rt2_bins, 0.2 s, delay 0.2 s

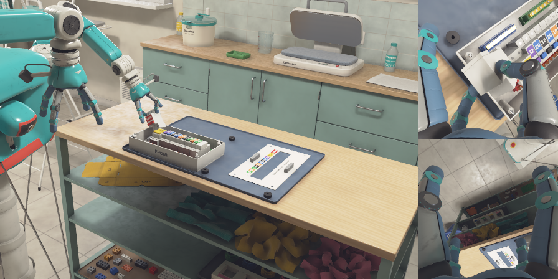R 392 -149 367, 0 0 -100, 0 100 0, 126, tips 0 -73 123, 72 0 123, 0 72 123, -72 0 123. L 314 553 116, 53 3 -84, 84 -11 53, 29, tips 0 21 122, 77 0 121, 0 -21 122, -81 0 119. Base. Camera 941 -1024 756, -22 89 -40, 97 26 4

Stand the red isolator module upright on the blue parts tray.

0 128 128 128 128 128 128 0 128 128 128 128 128 128 128 128 128 128 128 128 138 141 138 120 148 136 226 128 128 128 128 128 128 128 128 128 128 128 128 128 128 128
